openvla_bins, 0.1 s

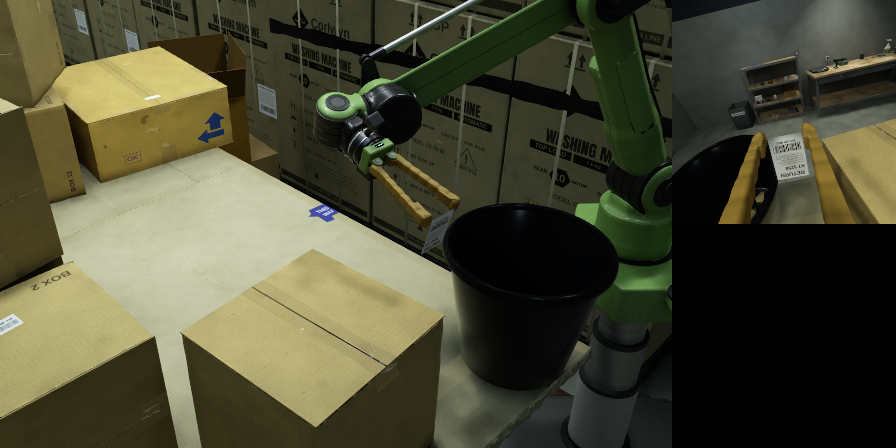R 165 -25 1129, 65 63 -43, -74 38 -56, 54. Camera 1912, -2 -84 -54

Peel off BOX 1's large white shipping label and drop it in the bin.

144 125 135 131 126 130 133
